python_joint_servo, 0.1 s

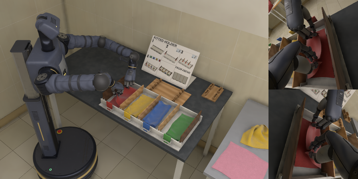R joints 105 15 -126 114 -132 47 -90, 455 23 65, -5 -3 -100, 85 53 -6, 5, tips 15 38 124, 23 57 125, 6 58 125, -10 41 60, -21 40 55. L joints 69 34 -74 79 104 -77 -70, 536 119 65, 2 5 -100, 32 95 6, 5, tips 16 -38 123, 23 -58 125, 6 -58 125, -10 -41 61, -21 -40 55. Torso joints 681. Base. Camera 512 -1374 1336, 4 75 -66, 100 -3 2
right.servo_j([1.825, 0.259, -2.194, 1.998, -2.295, 0.827, -1.567])
right.gripper.move(0.005)
right.move_thumb(0.015, 0.038, 0.124)
right.move_index(0.023, 0.057, 0.125)
right.move_middle(0.006, 0.058, 0.125)
right.move_ring(-0.010, 0.041, 0.060)
right.move_little(-0.021, 0.040, 0.055)
left.servo_j([1.198, 0.600, -1.296, 1.372, 1.810, -1.342, -1.228])
left.gripper.move(0.005)
left.move_thumb(0.016, -0.038, 0.123)
left.move_index(0.023, -0.058, 0.125)
left.move_middle(0.006, -0.058, 0.125)
left.move_ring(-0.010, -0.041, 0.061)
left.move_little(-0.021, -0.040, 0.055)
torso.move(0.681)
base.move(0.000, 0.000, 0.000)

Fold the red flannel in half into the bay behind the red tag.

right.servo_j([1.826, 0.271, -2.190, 2.014, -2.315, 0.833, -1.554])
right.gripper.move(0.022)
right.move_thumb(0.016, 0.026, 0.125)
right.move_index(0.024, 0.067, 0.126)
right.move_middle(0.006, 0.067, 0.126)
right.move_ring(-0.010, 0.040, 0.065)
right.move_little(-0.021, 0.040, 0.058)
left.servo_j([1.198, 0.603, -1.288, 1.360, 1.825, -1.354, -1.241])
left.gripper.move(0.023)
left.move_thumb(0.014, -0.026, 0.124)
left.move_index(0.023, -0.066, 0.126)
left.move_middle(0.006, -0.067, 0.126)
left.move_ring(-0.010, -0.041, 0.066)
left.move_little(-0.021, -0.039, 0.059)
base.move(0.000, 0.000, -0.001)
